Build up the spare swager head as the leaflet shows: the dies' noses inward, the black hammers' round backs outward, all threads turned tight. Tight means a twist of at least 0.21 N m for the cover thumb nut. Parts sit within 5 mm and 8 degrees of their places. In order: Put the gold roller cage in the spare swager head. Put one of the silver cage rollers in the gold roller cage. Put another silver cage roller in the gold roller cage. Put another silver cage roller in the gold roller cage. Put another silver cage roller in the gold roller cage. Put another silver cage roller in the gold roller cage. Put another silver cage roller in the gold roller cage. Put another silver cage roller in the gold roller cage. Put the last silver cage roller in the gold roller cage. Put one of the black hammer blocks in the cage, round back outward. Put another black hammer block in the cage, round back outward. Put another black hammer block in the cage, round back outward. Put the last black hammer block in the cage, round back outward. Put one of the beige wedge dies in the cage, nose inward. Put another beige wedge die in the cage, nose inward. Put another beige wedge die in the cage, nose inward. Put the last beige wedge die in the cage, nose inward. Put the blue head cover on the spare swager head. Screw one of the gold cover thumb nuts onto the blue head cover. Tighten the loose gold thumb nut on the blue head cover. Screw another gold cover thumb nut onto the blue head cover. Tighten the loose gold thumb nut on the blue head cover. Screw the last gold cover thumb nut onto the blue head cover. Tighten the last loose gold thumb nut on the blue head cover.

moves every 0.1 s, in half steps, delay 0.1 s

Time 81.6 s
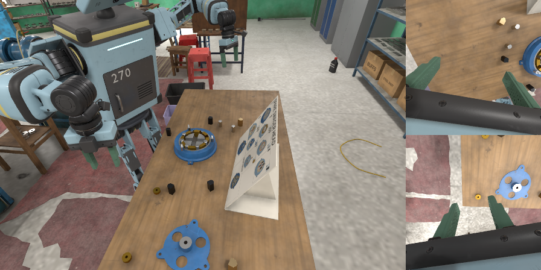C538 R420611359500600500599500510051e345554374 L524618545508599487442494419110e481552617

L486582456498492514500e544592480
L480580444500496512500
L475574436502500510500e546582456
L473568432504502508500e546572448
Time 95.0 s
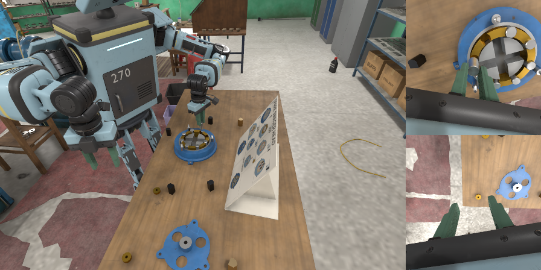C538 R420612358500600500599500510051e345554374 L482664476500600501437501422019e510604547

L502510500
hold
hold
hold
L500500500
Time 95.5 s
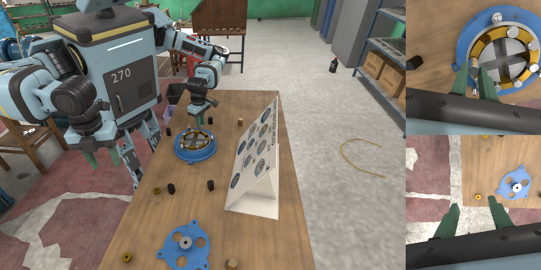C538 R420611359500600500599500510051e345554374 L482666476500600500437500422019e509605547

L500502500500500502500
L500506500500500504500
L500510502
L500512502
L500512500
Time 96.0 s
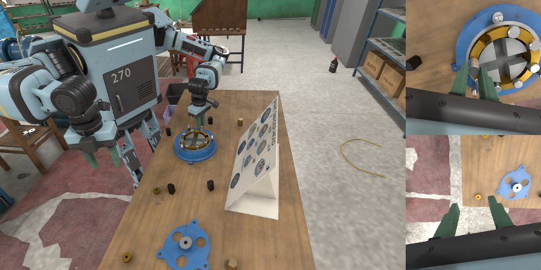C538 R420611359500600500599500510051e345554374 L482667476498600500437499422019e509606547

L498510500
L498510500
L500512500
L500512500
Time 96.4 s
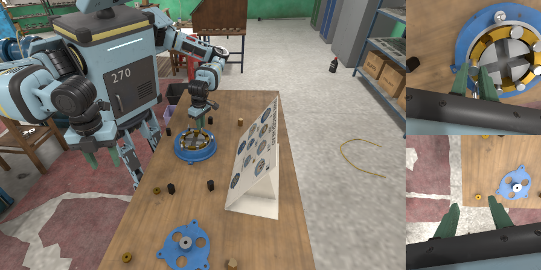C538 R420611359500600500599500510051e345554374 L482669476498600500437499422019e508607548

L500510500
L500510500
L500510500
L500510500
